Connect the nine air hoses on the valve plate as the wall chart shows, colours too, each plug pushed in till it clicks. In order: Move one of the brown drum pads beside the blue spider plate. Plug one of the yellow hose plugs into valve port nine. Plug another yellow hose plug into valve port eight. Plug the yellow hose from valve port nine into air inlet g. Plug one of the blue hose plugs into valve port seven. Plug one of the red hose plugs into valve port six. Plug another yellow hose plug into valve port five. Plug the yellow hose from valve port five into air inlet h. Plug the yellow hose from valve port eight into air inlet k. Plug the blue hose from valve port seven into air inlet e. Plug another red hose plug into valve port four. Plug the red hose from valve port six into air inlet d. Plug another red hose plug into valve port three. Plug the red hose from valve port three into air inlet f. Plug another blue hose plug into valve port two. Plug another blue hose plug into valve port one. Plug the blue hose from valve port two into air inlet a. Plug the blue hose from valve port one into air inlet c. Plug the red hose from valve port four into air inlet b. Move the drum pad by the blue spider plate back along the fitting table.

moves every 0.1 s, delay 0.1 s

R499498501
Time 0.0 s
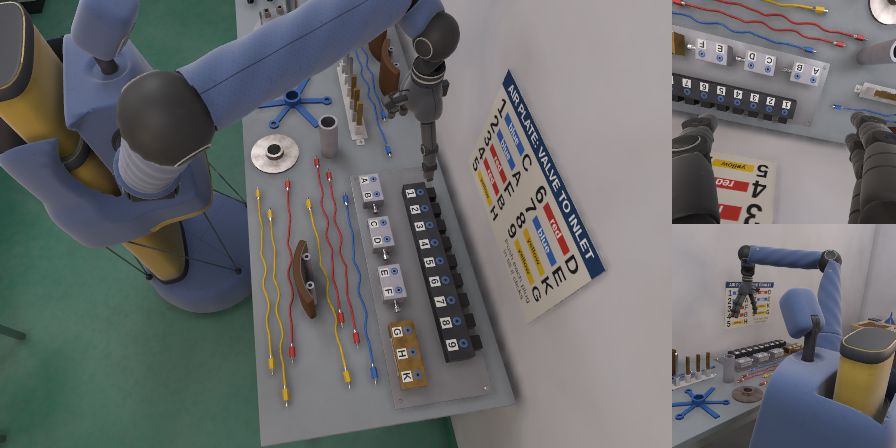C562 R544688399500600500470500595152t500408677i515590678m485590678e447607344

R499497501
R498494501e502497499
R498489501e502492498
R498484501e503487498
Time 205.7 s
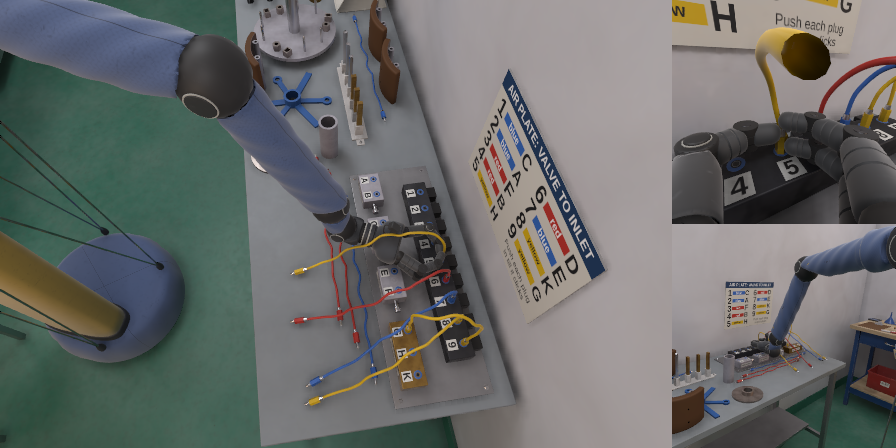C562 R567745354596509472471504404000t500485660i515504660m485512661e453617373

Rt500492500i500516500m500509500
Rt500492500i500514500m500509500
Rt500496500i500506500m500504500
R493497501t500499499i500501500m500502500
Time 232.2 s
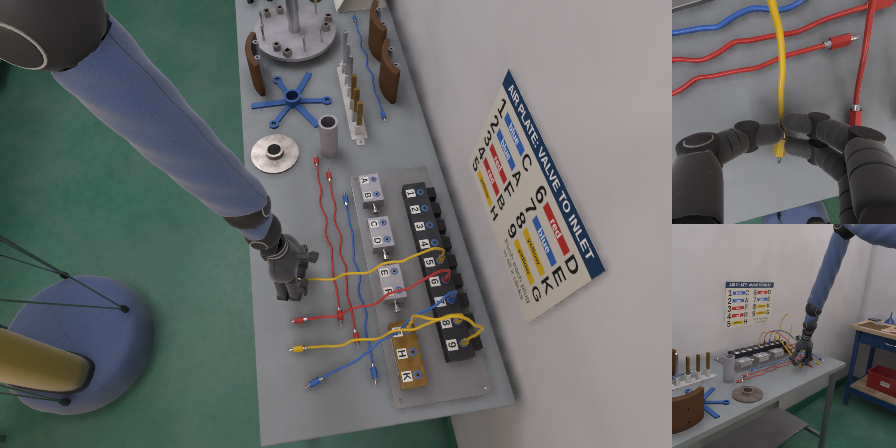C562 R479757343521598496482500402000t500487659i515507659m485511660e430565341

R499507498m500495498
R498502499t500503497i500500499m500497498
Rt500498499i500506500m500503499
Rt500493499i500511500m500508499
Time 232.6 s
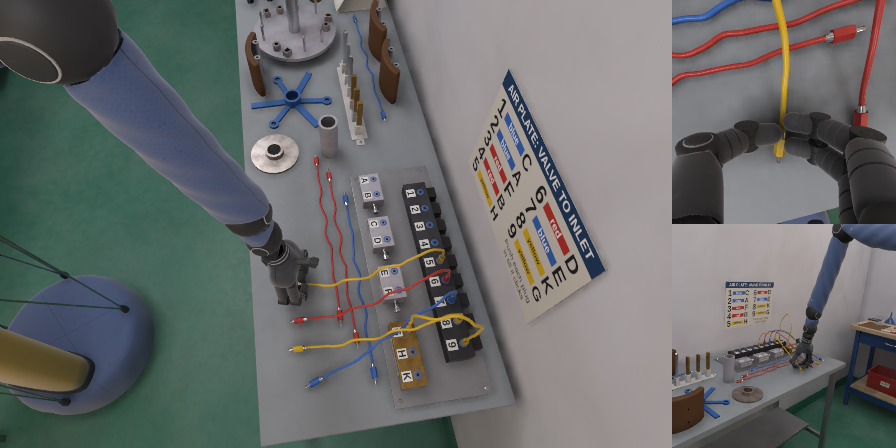C562 R479760342522598496482500402002t500486659i515509659m485512660e430569341

Rt500492500i500511501m500509500
Ri500508501
hold
hold
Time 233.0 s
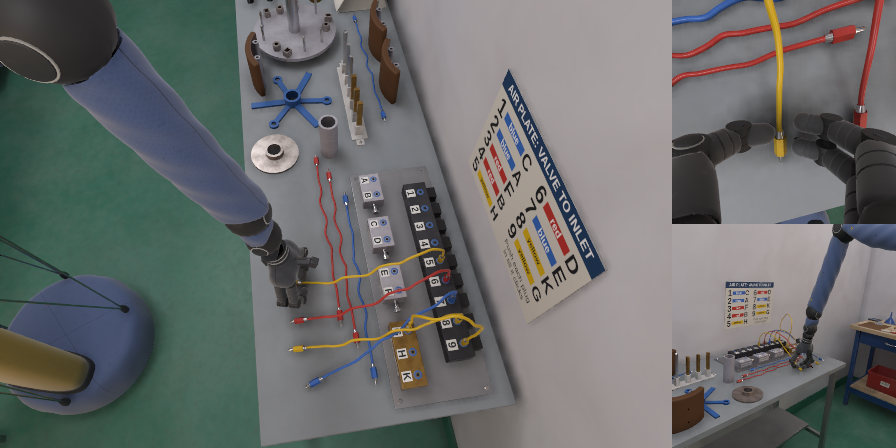C562 R479760342522598496482500402019t500478659i515520660m485520660e430569341

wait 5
R497496500
R494493500
R491489501e499497496
R489486501
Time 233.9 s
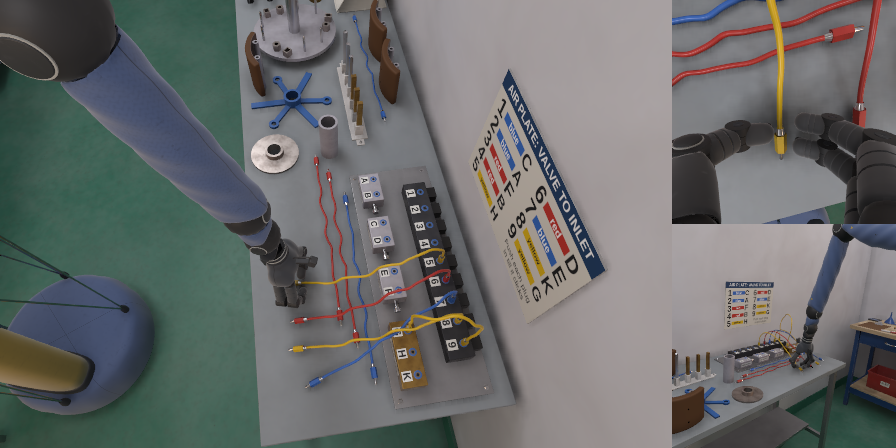C562 R478759342522598496482500402020t500478659i515520660m485521660e430567341

R488485501
R489486501
R492491501
R497495500
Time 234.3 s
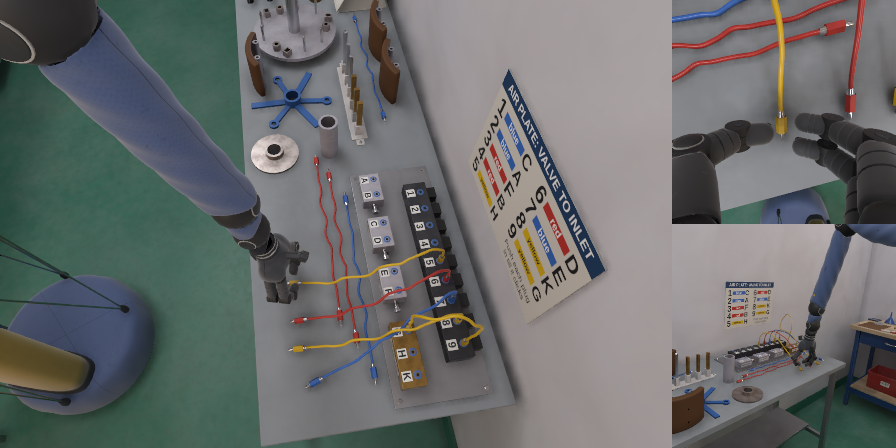C562 R474753343522598496482500402020t500478659i515520660m485521660e429561340

hold
hold
R507506499499495497500
R514513499499491495500
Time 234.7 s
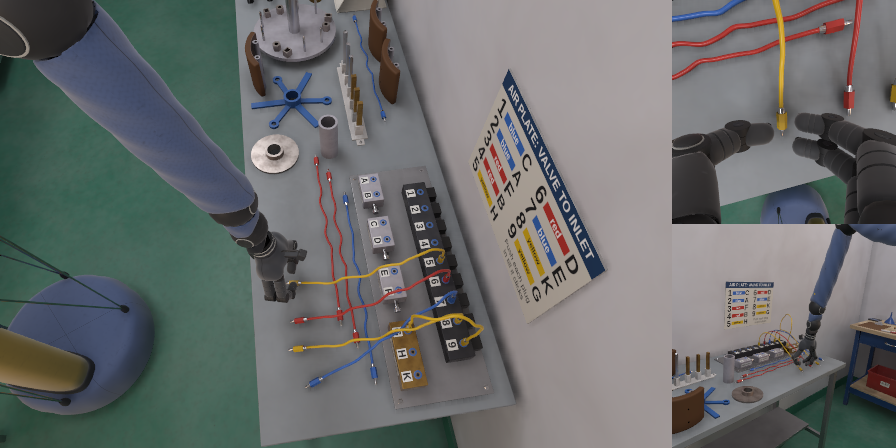C562 R473753343522598496482500402020t500478659i515520660m485521660e429560340

R511513500500493496500
R505508500
R502507499
R501507499500500500500
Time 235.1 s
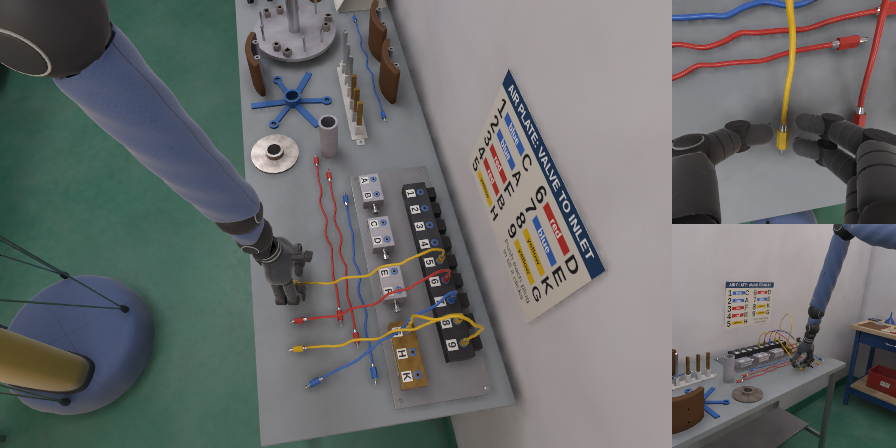C562 R478759343527596497491500400020t500478659i515520660m485521660e430567340

R500507499
R500505500
R500502500
hold
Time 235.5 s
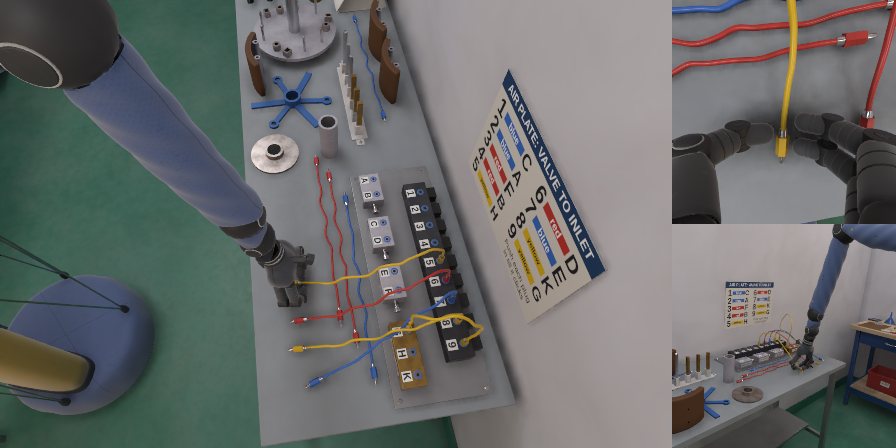C562 R479762343526596497491500400020t500478659i515520660m485521660e431570340

hold
R500498499t500507500i500495500m500495500
R500497499
R500497499i500495500m500495500
Rt500504500i500495500m500495500
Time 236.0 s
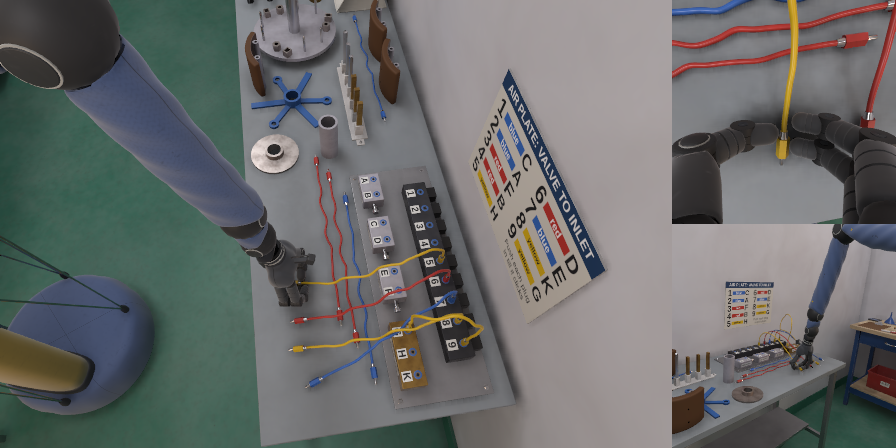C562 R479761343527596497491500400011t500483659i515517660m485517660e431570340

Rt500498500i500495500m500500499
Ri500495500
Ri500494499m500501499
Ri500494499
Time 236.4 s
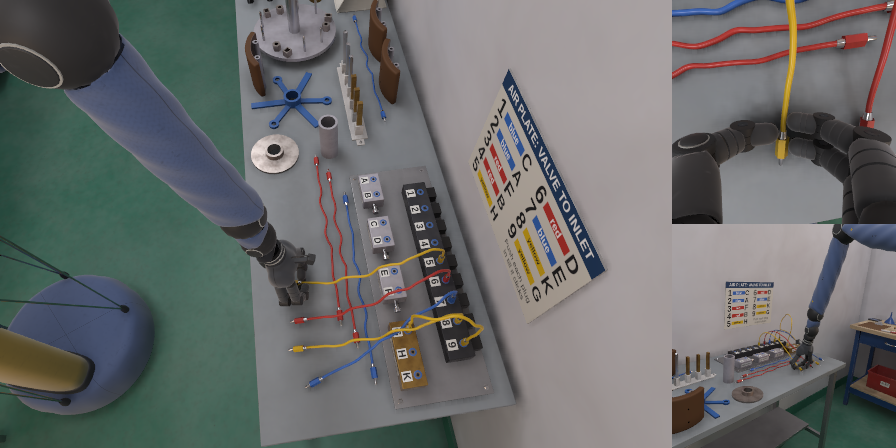C562 R479761343527596497491500400009t500482659i515511660m485516660e431570340

Ri500495500
Ri500495500
Rt500501499i500498500
Rt500505498i500498498m500498499
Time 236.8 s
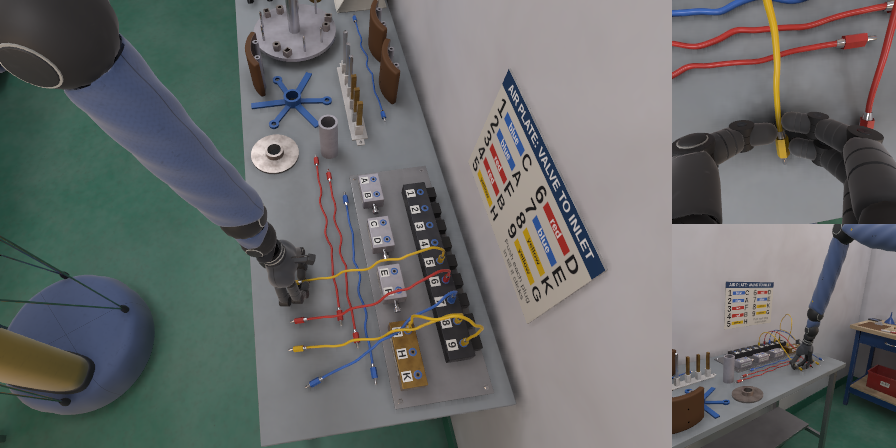C562 R479761343527596497491500400007t500481659i515506661m485517660e431570340

R499496499t500508496i500497497m500495498
R499493499t500508496i500496497
R499488500m500495498
R499485500t500507497i500495498m500495498
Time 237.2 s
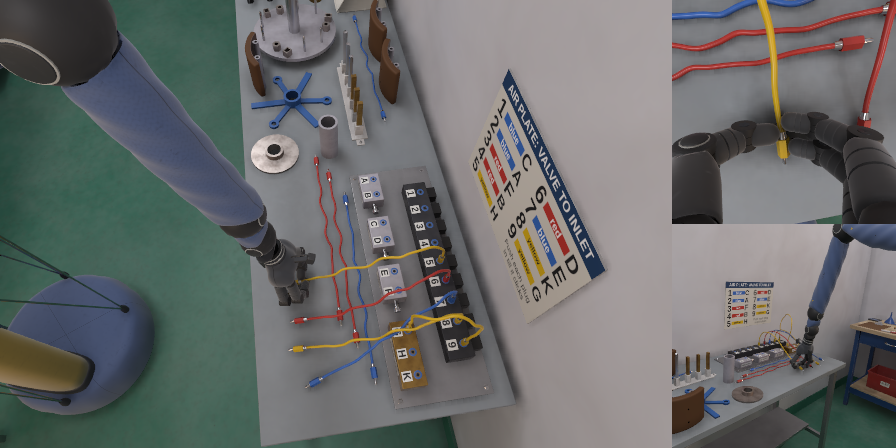C562 R479760343527596497491500400005t500484658i515506660m485516659e430569341

R498482499
R498481499
R500487500m500494498
R499495500i500494497
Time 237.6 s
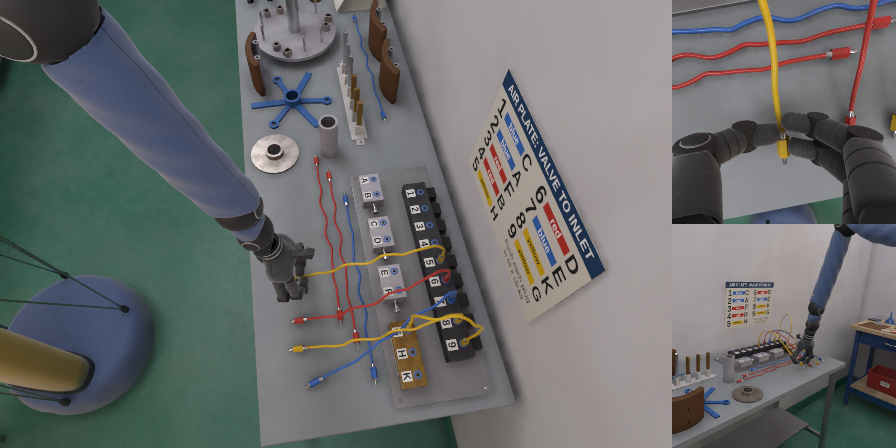C562 R479753343527596497491500400004t500484659i515506660m485516660e429562341

hold
Rt500506497i500495498m500495498
R499496499t500504498i500497499m500497499
R499483498501502497500
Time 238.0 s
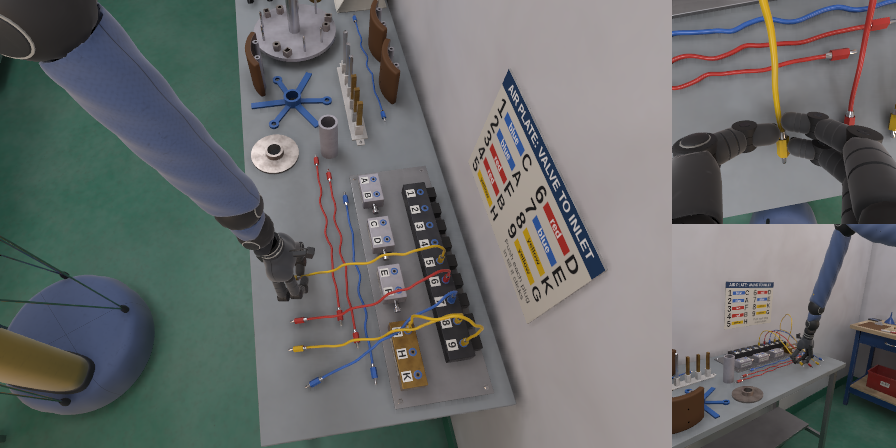C562 R479752343527596497491500400004t500484659i515506660m485515660e429561341

R500468497501503494500
R501459495502504491500
R502458493502506490500
R507461488502507488500
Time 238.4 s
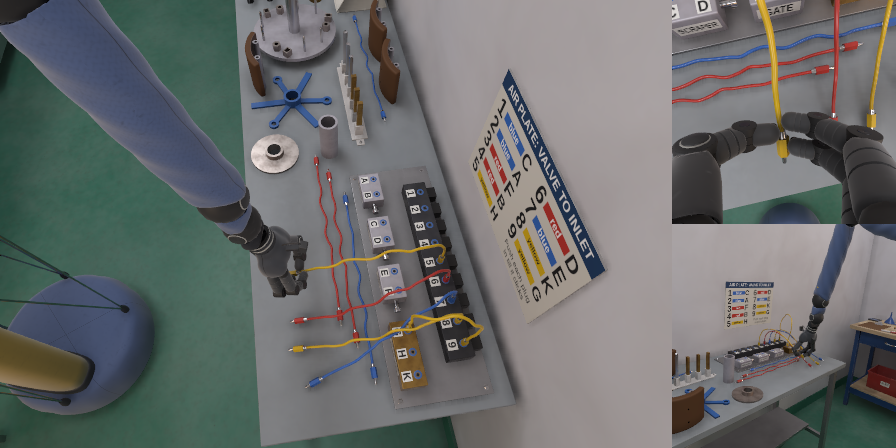C562 R480739341536593498486503401004t500484659i515506660m485515660e426551341

R512467481501507485500e495487494
R515476476501507483500
R517483473501506482500
R519488470500505482500
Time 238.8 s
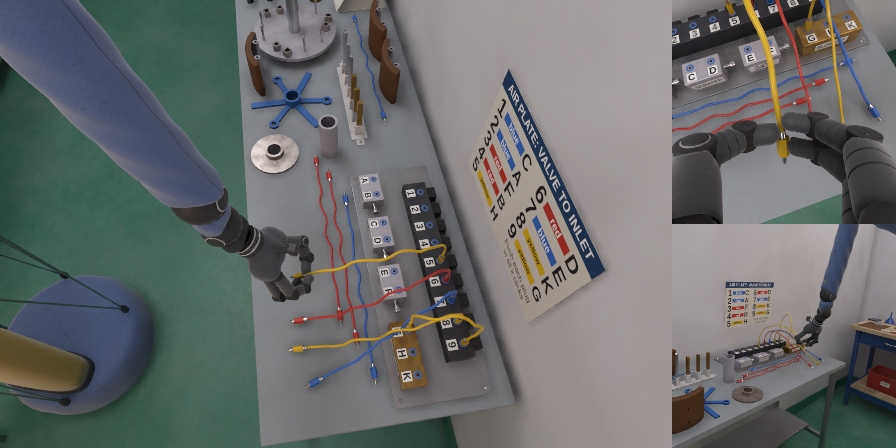C562 R487726333556583494477509403004t500484659i515506660m485515660e423542340

R520491469499504481500
R521493467498502481500
R522495465497499481500
R523497465497496481500
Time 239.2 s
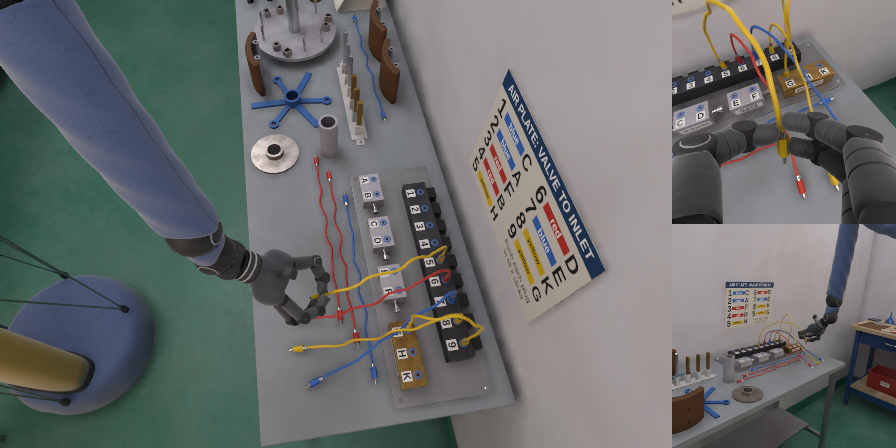C562 R497722319575565490476514404004t500484659i515506661m485515660e425548339

R522499466497494481500
R522500465497492482500
R522501466498490483500
R521503468498488484500t500505497i500496497m500496498
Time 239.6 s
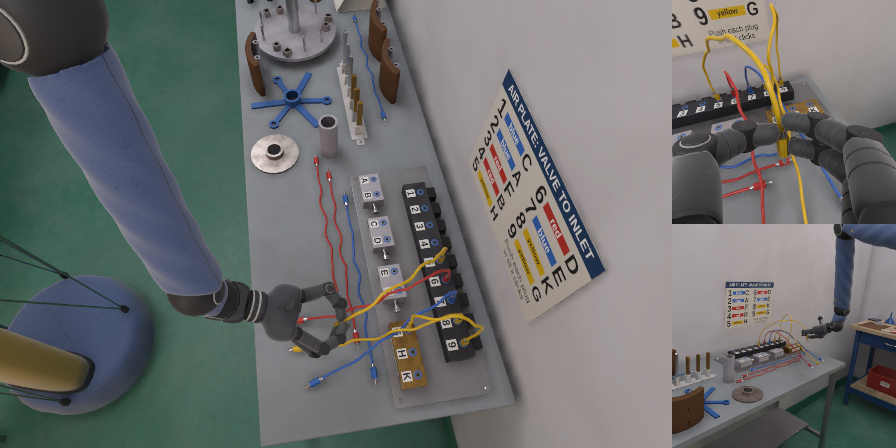C562 R508721304590543496488514402004t500484659i515506661m485515660e430566340

R521505470499487484500t500506497i500495497
R521507474499487485500m500495498
R521510478499486486500
R523515487500486486500t500507497i500494497
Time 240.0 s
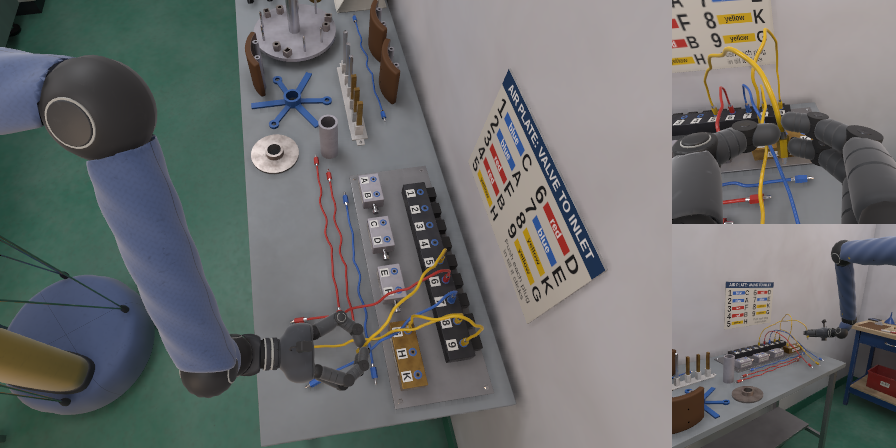C562 R518723293596524512509513401004t500484659i515506660m485515660e432594336

R525520495501486487500t500507496m500494497
R527523503501487489500t500508496i500493496
R528524510501489490500m500493497
R527518512501493493500t500509495
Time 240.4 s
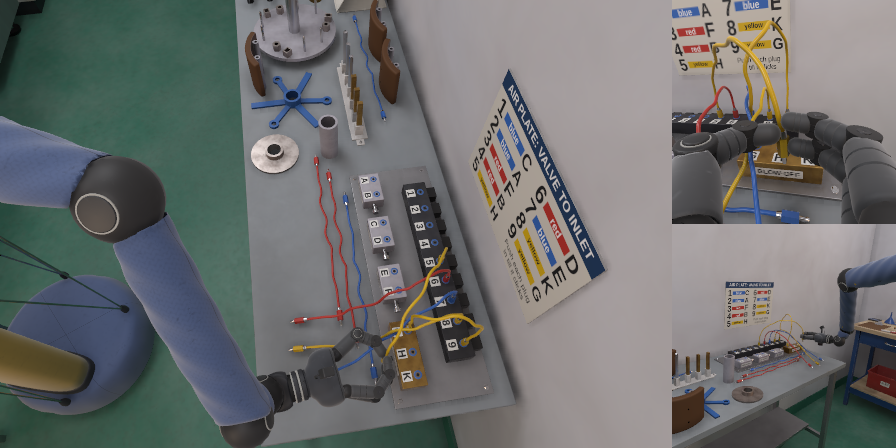C562 R531732291594508532531510405003t500485659i515506660m485515660e426625324

R525512513500497496500i500492496
R523506512t500507497i500494497m500495498
R520504510t500504498i500496498m500496498
R512501507m500497498
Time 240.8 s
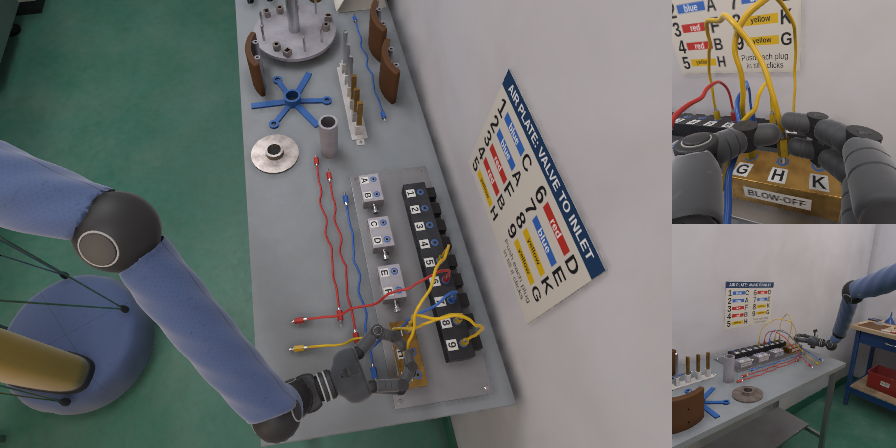C562 R542737296593502537536509407003t500485659i515506661m485515660e420639319

Rt500504498
hold
Rm500496498
Rt500505497i500495497m500495498
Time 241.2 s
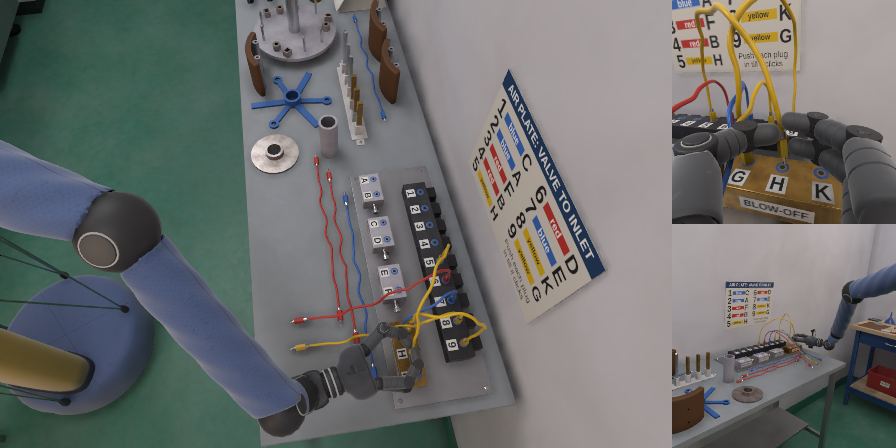C562 R545737297593503536536509407004t500485659i515506661m485515660e420640319

Rt500506497
R499498502i500494497
R498498504m500494498
Rt500507496m500494497
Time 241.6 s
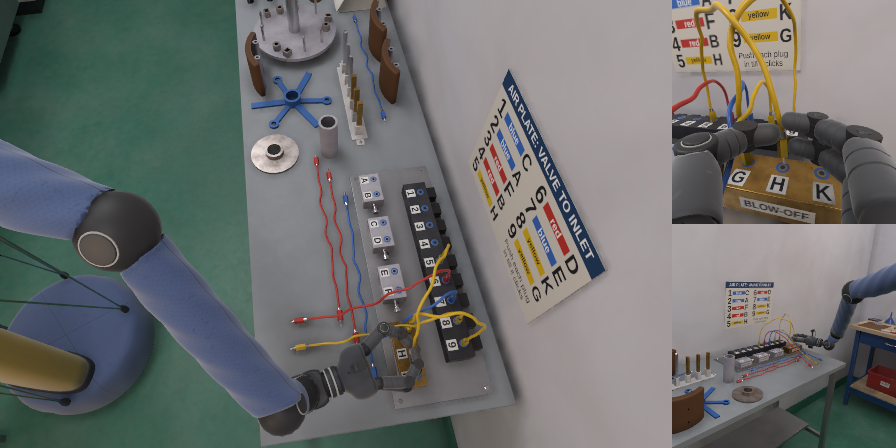C562 R545737297593503536536509407003t500485659i515506661m485515660e420639319

R498498503t500506497m500495498
R498498502t500504498i500496498m500496499
Rm500497499
Rm500496498
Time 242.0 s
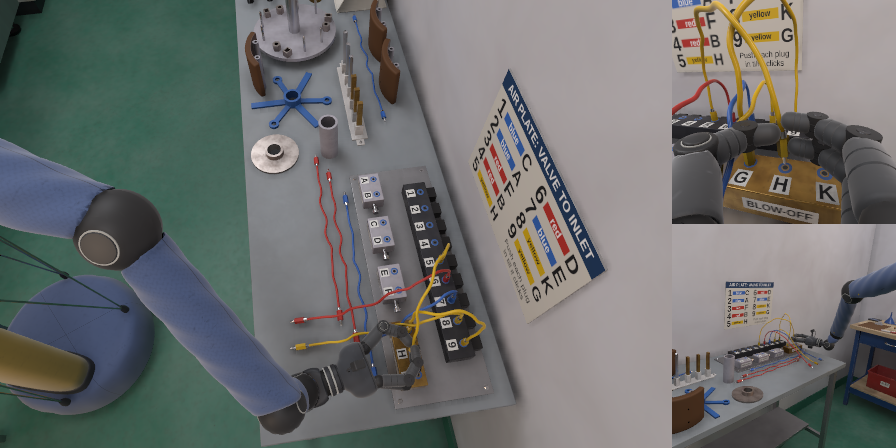C562 R545737298593503536536509407004t500485659i515506661m485515661e420639320

Rt500505497i500495497
R499500501
R500502502499499500500
R500503502
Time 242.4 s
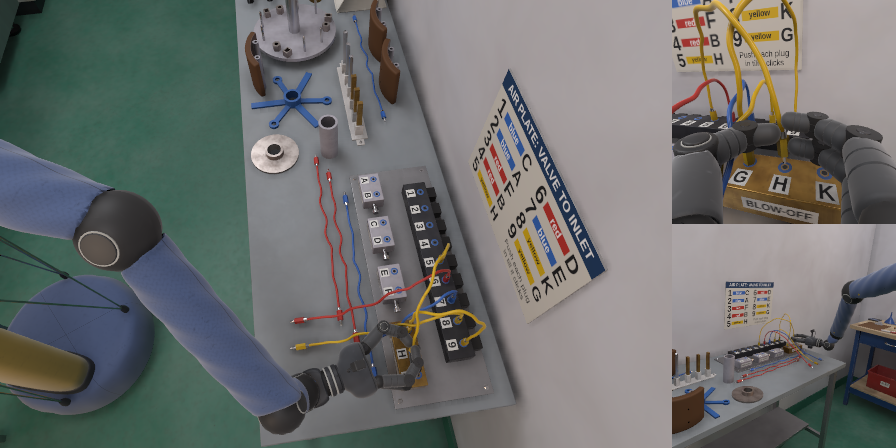C562 R545738298593503537536508407004t500485659i515506661m485515661e420640319

R499503502499500501500
R499502502499500501500
R500501502
R500501502
